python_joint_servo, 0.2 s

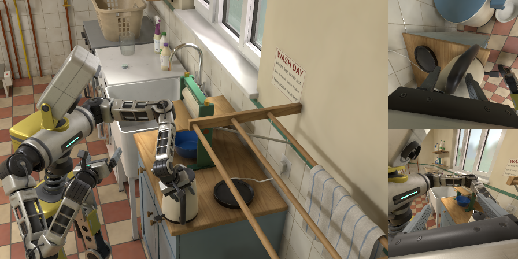R joints 43 26 -7 121 -57 81 -45, 308 -67 427, -27 96 -7, 90 27 35, 110. L joints 98 20 -107 88 -103 95 16, 512 149 160, 21 43 -88, -73 -53 -43, 60. Torso joints 481. Camera 1100 -1025 1337, -36 76 -55, 89 45 3
right.servo_j([0.749, 0.454, -0.115, 2.111, -0.994, 1.421, -0.787])
right.gripper.move(0.110)
left.servo_j([1.714, 0.346, -1.873, 1.527, -1.801, 1.658, 0.281])
left.gripper.move(0.060)
torso.move(0.481)

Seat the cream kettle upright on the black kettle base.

left.servo_j([1.702, 0.352, -1.881, 1.522, -1.816, 1.643, 0.278])
